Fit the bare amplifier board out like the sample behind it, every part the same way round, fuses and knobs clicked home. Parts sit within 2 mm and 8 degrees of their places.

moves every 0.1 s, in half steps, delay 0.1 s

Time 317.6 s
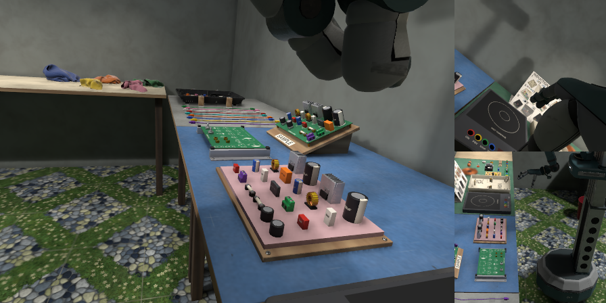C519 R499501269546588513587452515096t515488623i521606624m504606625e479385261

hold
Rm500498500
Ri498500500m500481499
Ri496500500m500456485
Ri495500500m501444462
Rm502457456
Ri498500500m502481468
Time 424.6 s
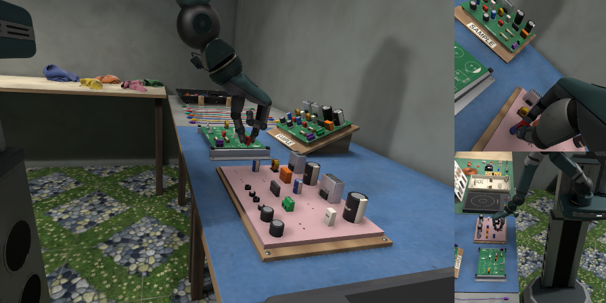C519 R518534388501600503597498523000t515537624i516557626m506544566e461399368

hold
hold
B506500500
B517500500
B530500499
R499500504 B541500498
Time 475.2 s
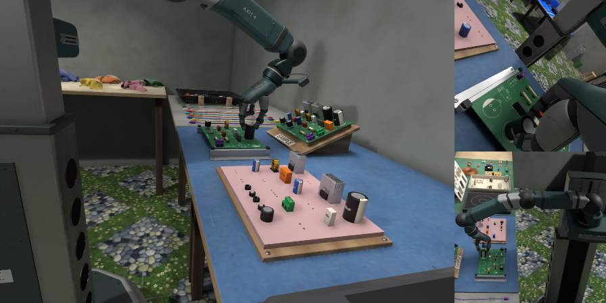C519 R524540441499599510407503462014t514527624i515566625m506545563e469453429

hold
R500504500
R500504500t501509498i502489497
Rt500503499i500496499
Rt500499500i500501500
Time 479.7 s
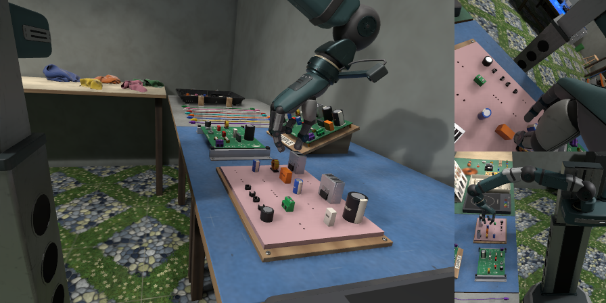C519 R538533376510599512403512479009t515529624i515564625m507543574e479440374

R502516499
R503532501500498500500
R503544501
R501548502500498500500
R500546500
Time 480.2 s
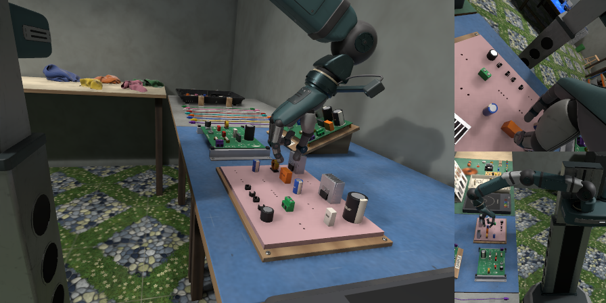C519 R538541376509599512403512478009t515529624i515564625m507543574e480448374

R500536500
R500524500500500500500
hold
R500504500
hold
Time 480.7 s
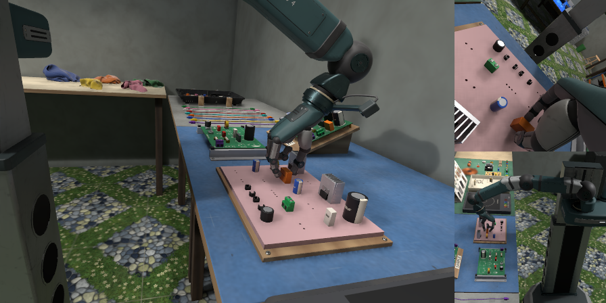C519 R538547376509599512403511478009t515529624i515564625m507543574e480453375

hold
Rt500505500i500496500
hold
Ri500495500
Rt500504500i501495500
Rt500504500i501495500
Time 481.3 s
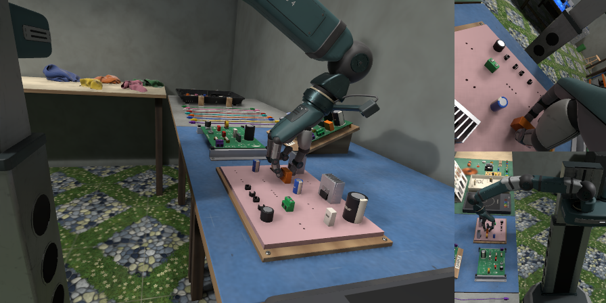C519 R538547376509599512403512478003t516534624i515560626m507543574e480454375

Rt500503499i501497499
Rt501507497i501494497m500500497
Ri501493497
Rt500508498i501492498m500500497
Ri501492498m500500497
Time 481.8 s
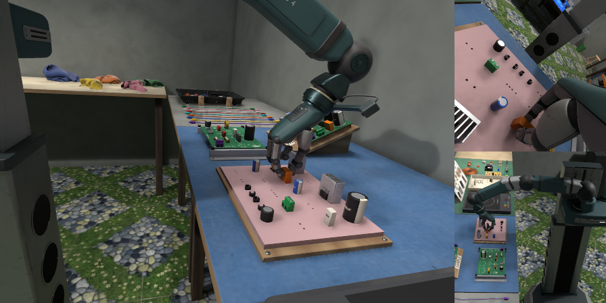C519 R538547376509599512403512478001t516535624i516559625m507543572e480454375

R500498500m500500497
R500490500m500500497
R500478500
R500460500m500500497
R497444499
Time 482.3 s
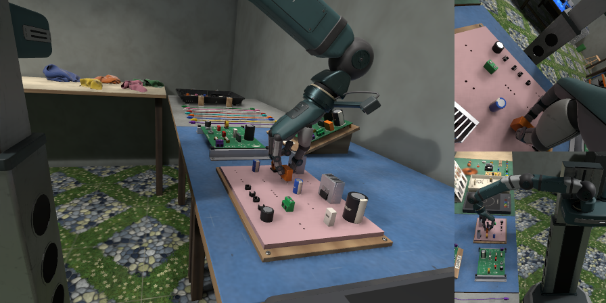C519 R538545376509599512403512478001t515535624i516559626m507543568e480451375

R498424501
R498414501504494499500t501507498m500500497
R497430499516474491500
R494458496528452482500
R492482496532438477500m500501499
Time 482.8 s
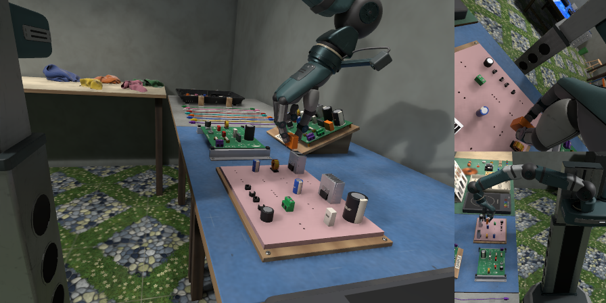C519 R538526377512597521407519467001t515535624i516559626m507544564e476429373

R493494498530434476500
R494500500528432476500
R496502499524432475500
R496502501521430474500
R496500501517428474500
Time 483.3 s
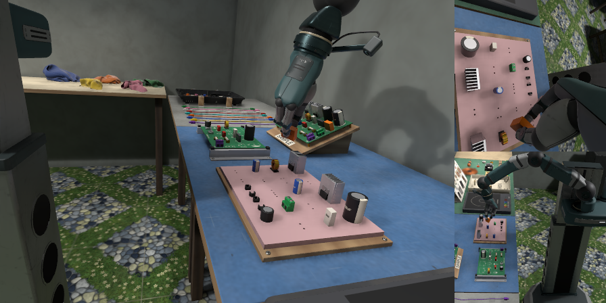C519 R537524377510586550442546433001t515535624i516559626m507545563e471416371

R497500503513428475500
R497500503508428474500
R497500503505426475500
R497498503503428476500
R497498505498428475500
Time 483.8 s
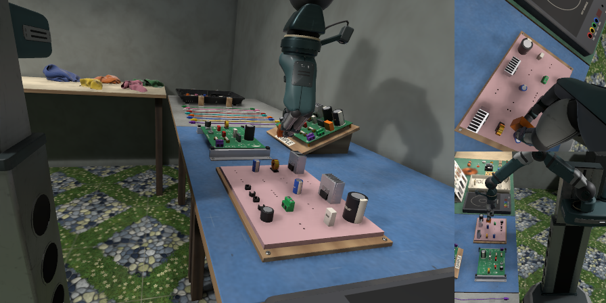C519 R535524378489580559513560421001t515535624i516559626m507545563e465407369

R497498505496428474500
R496498508492426475500
R496498508488428477500
R495498510486428475500
R495498510484428476500
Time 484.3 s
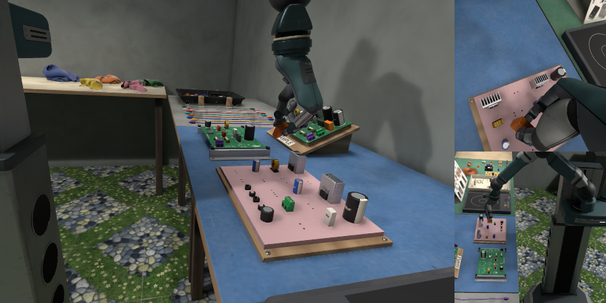C519 R534524379474586543566549443001t515535624i516559626m507545563e463403370

R493498511480430477500
R493498511477432476500t502508498
R492498509477434476500
R492498509475438476500
R492500509479448482500
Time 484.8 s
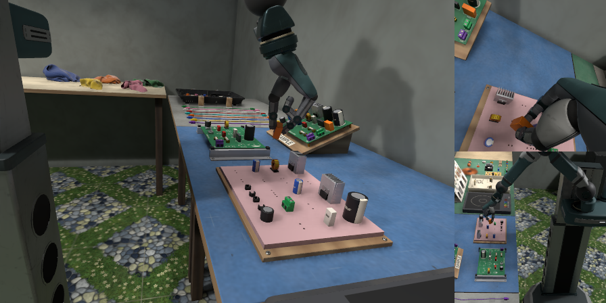C519 R532524380477597510597524490001t516535624i516559626m507545563e459399372

R492500509482460485500
R496500506486472490500
R497500503491482492500
R499500503497492497500
hold
